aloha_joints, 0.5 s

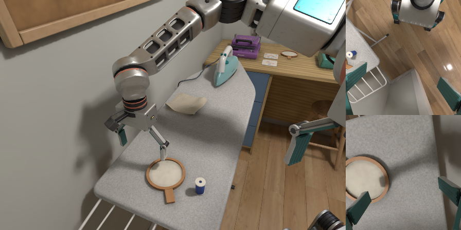R joints -63 132 38 79 -86 75 -47, 597 -483 925, 0 0 -100, 69 -73 1, 139. L joints 113 2 -85 90 -107 118 -129, 414 -65 1155, 0 0 -100, 0 100 0, 144. Torso joints 313. Camera 660 4 1422, -26 -76 -60, -94 35 -4
[1.975, 0.032, -1.478, 1.570, -1.863, 2.051, -2.252, 1.00, -1.097, 2.307, 0.657, 1.383, -1.495, 1.314, -0.824, 0.97, 0.313]

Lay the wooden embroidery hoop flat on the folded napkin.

[1.975, 0.032, -1.478, 1.570, -1.863, 2.051, -2.253, 1.00, -1.069, 2.304, 0.651, 1.482, -1.520, 1.290, -0.876, 0.97, 0.313]
